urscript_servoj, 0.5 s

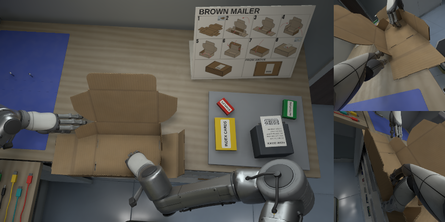R joints 67 38 -110 114 19 -48 82, 483 -15 884, -10 -9 -99, 73 68 -14, 61, tips 12 13 134, 25 92 135, 6 89 135, -11 87 131. L joints 29 48 -34 86 82 -66 -54, 614 324 878, -1 5 -100, -27 96 5, 39, tips 30 -105 101, 29 -154 105, 5 -165 110, -19 -156 105. Torso joints 872. Base. Camera 378 -117 1882, 33 2 -94, 6 -100 0
servoj([1.1759, 0.6603, -1.9275, 1.9963, 0.3312, -0.8450, 1.4315]) # right
rq_move(105) # right
set_thumb([0.012, 0.013, 0.134]) # right
set_index([0.025, 0.092, 0.135]) # right
set_middle([0.006, 0.089, 0.135]) # right
set_ring([-0.011, 0.087, 0.131]) # right
servoj([0.5115, 0.8350, -0.5917, 1.4970, 1.4329, -1.1500, -0.9448]) # left
rq_move(159) # left
set_thumb([0.030, -0.105, 0.101]) # left
set_index([0.029, -0.154, 0.105]) # left
set_middle([0.005, -0.165, 0.110]) # left
set_ring([-0.019, -0.156, 0.105]) # left
set_torso([0.872])
set_base([0.000, 0.000, 0.0000])

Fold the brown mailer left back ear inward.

servoj([1.1841, 0.6429, -1.9438, 1.9750, 0.3752, -0.8413, 1.4182]) # right
rq_move(146) # right
set_thumb([0.013, 0.016, 0.134]) # right
set_index([0.025, 0.088, 0.136]) # right
set_middle([0.006, 0.088, 0.136]) # right
set_ring([-0.011, 0.086, 0.131]) # right
servoj([0.4134, 0.8656, -0.5690, 1.6883, 1.4927, -1.0991, -0.9232]) # left
rq_move(160) # left
set_base([0.000, 0.000, 0.0001])
